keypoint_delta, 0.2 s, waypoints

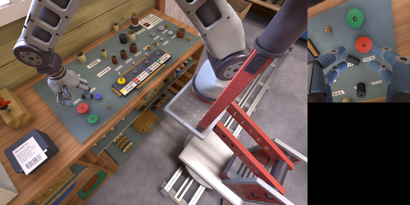R -315 518 318, 1 100 0, -87 0 -50, 51, tips 18 -33 147, 18 34 146, -18 33 146, -18 -34 146. Base. Camera 1444, 1 87 49, 100 -1 0

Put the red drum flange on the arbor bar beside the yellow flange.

R490519492500500496498499500t500500500i500500500m500500500r500500500 B500500500
